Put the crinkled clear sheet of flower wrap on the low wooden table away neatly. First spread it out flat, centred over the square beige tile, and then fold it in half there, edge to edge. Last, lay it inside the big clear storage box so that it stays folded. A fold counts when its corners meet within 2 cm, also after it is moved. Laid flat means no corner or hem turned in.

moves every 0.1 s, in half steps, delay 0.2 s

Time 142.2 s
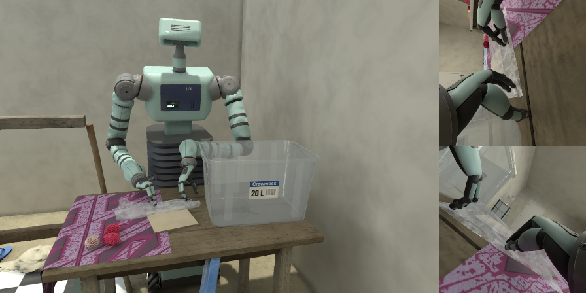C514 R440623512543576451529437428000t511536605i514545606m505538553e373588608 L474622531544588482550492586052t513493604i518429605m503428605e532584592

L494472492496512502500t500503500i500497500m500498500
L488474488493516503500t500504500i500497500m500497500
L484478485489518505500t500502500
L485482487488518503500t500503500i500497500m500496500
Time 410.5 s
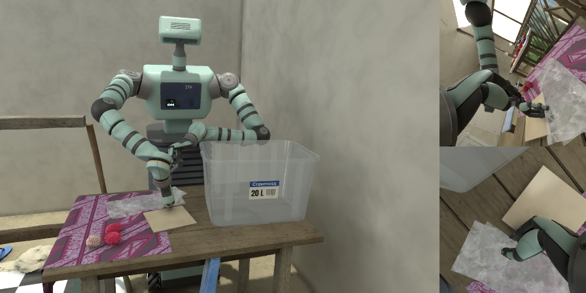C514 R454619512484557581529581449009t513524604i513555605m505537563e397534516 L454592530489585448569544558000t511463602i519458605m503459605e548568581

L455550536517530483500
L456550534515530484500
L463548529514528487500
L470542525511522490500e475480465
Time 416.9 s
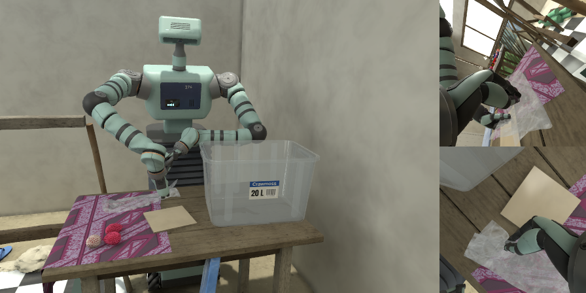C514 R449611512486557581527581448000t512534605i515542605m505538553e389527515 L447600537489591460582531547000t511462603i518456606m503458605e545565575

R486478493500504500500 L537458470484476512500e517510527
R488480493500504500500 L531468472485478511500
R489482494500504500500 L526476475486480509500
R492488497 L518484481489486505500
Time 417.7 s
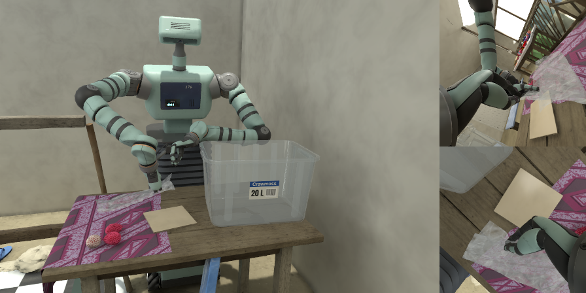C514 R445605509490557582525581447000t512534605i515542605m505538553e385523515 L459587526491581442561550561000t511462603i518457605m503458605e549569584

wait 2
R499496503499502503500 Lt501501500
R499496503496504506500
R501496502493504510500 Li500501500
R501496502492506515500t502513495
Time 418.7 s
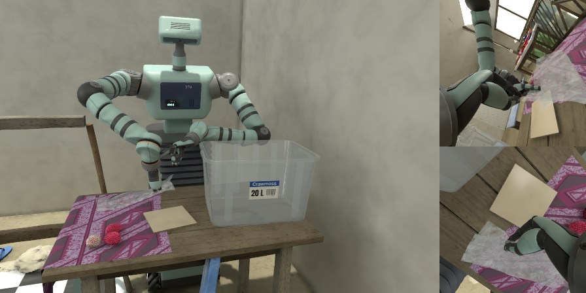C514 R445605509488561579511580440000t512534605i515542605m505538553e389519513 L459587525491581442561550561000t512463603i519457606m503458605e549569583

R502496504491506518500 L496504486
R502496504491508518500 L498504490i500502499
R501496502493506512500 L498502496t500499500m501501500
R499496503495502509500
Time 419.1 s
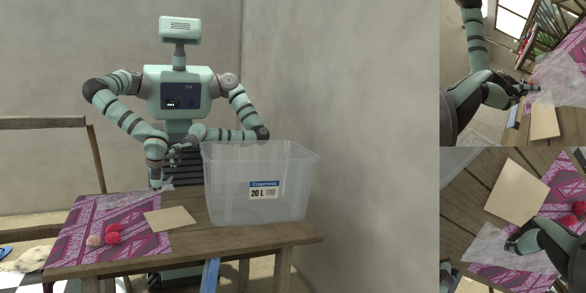C514 R445605509484564575497576435000t512534605i515542605m505538553e395516513 L458589522491581442561550561000t512463603i519457606m503458605e548569582

hold
R501496502498500501500 Lm500502499
R501498502
hold
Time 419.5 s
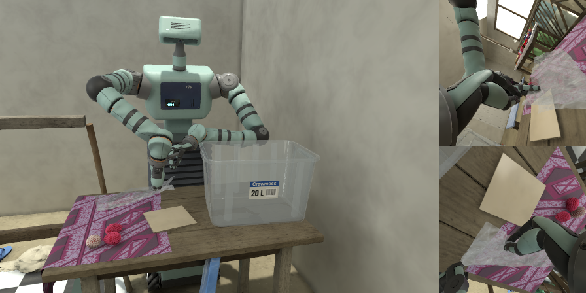C514 R445605509481565573492574433000t512534605i515542605m505538553e396515513 L458589522491581442561550561000t512463603i519457605m504458606e547569582

hold
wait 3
L494502496
R499496503500502500500 L488506493
L485508492
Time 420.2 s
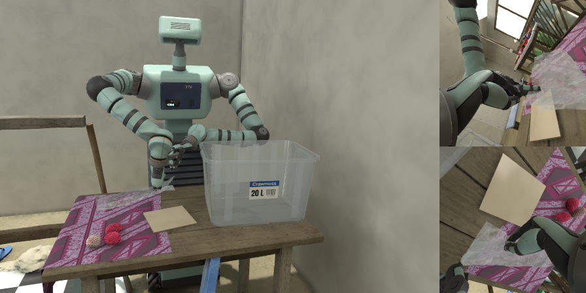C514 R445605509482566573492573432000t512534605i515542605m505538553e396515513 L458590521491581442561550561000t512463603i519457605m503458605e547569582

L484512490e487498486
L486512489
L489512490
L497514493
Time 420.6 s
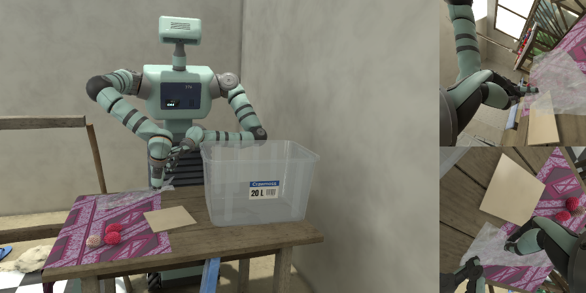C514 R445605509482565573491573433000t512534605i515542605m505538553e396515513 L455592519491581442561550561000t512463603i519457605m503458605e544570580

L503514496
L508514498
L509514500
L509514500t501498499i499503499m500502499
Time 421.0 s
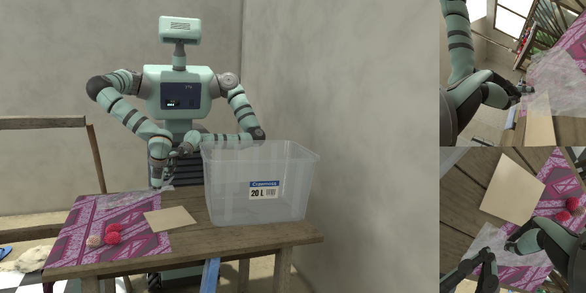C514 R445605509482565573492573433000t512534605i515542605m505538553e396515513 L454596517491581442561550561000t512463603i519457605m503458605e543570580

L510514498t501494498i499505498m500503498
L510514498t502492497i498506497m500504498
L508516498
L505516497t502493498i499506498
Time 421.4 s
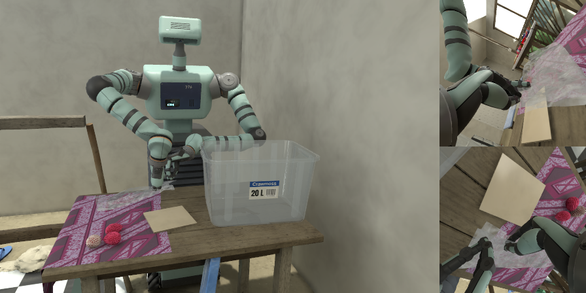C514 R445605509482565573492573433000t512534605i515542605m505538553e396515513 L456600516491581442561550561000t512462602i519458605m503459605e544571582

L503514496
L503514496i499507497
L502514495
L501514493
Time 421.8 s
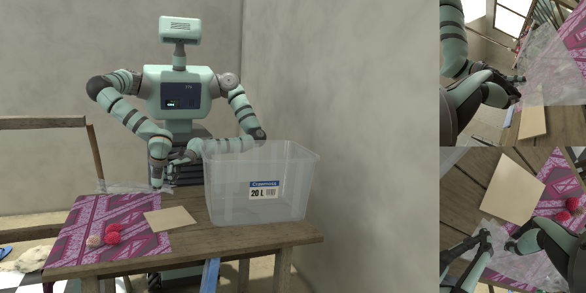C514 R445605509482565573491573433000t512534605i515542605m505538553e396515513 L457604515491581442561550561000t511461603i519458605m503459605e544572583

L500512496
L498510496e497498493
L498510496
hold
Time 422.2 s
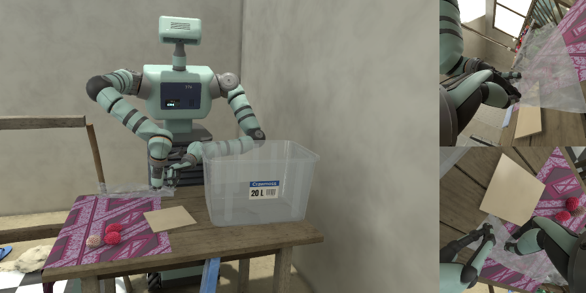C514 R445605509482565573492573433000t512534605i515542605m505538553e396515513 L458608514491581442561550561000t511461603i518458605m503459605e543572583

L500498500
hold
hold
hold
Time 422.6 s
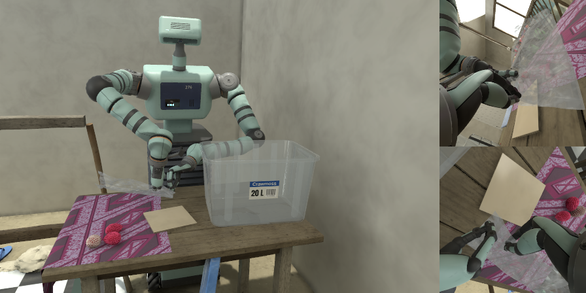C514 R445605509482565573491573433000t512534605i515542605m505538553e396515513 L457609513491581442561550561000t511461603i518458605m503459605e543572582

hold
hold
hold
hold
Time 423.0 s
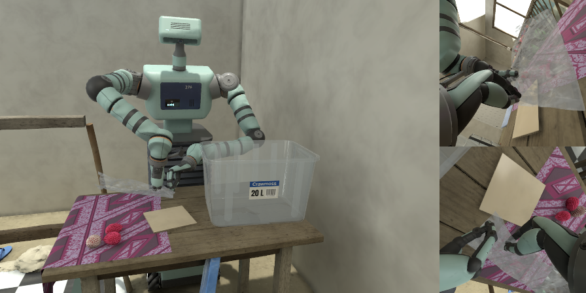C514 R445605509482565573491573433000t512534605i515542605m505538553e396515513 L457609513491581442561550561000t511461603i518458605m503459605e543572582

hold
R500498500501498497500 L500500500499500503500
R498498501504496494500 L499500498497500504500
R498498501506496489500 L498500496495500504500
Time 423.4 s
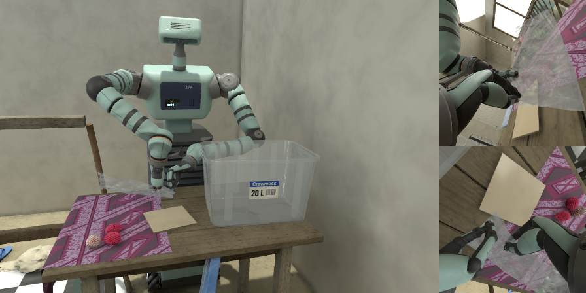C514 R445605509482565574493574433000t512534605i515542605m505538553e396515513 L457609513491581442561551561000t511461603i518458605m503459605e543572583

R498496501507494486500 L498502496495500504500
R499496503508494485500 L500504496495500504500
R499498503508494485500 L500502496494500505500
R498498501508492483500 L500502496494500505500
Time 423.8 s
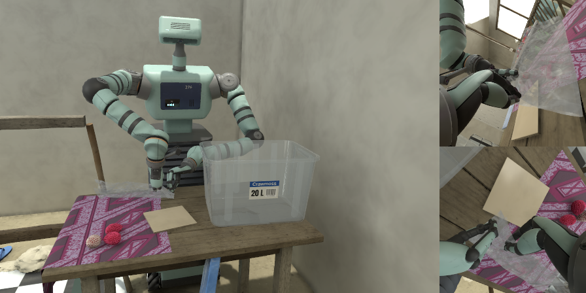C514 R445605509485563576503577437000t512534605i515542605m505538553e392517513 L457610512488579440559555559000t511461603i518458605m503459605e542574584

R500498500508492483500 L501502497495500504500
R498498501510494484500 L498502496495500504500
R499498503510494484500 L500502496495500504500
R499498503508494483500 L500500496495500504500
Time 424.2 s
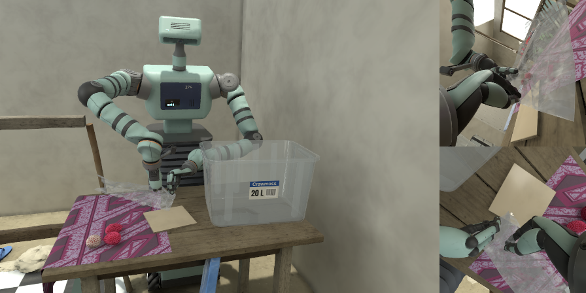C514 R445605509488560579514580442000t511534605i515542605m505538553e388520514 L457611511486576437557558557000t511461603i518458605m503459605e541575586

R501498502508494485500 L499500498495500504500
R500498500506494489500 L500500500
R499496503503496492500
R499496503
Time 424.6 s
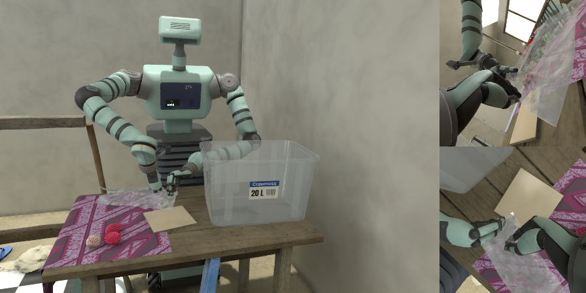C514 R445605509491556583527581448000t511534605i515542605m505538553e384524515 L457612510483574435556562555000t511461603i518458605m503459605e539577588

hold
hold
hold
hold
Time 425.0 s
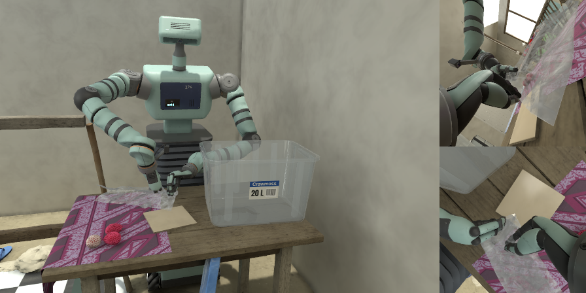C514 R445605509491555583529581449000t511535604i515542605m505538553e384525515 L457612510483574435556562555000t511461603i518458605m503459605e539577589

hold
R503496501
hold
hold
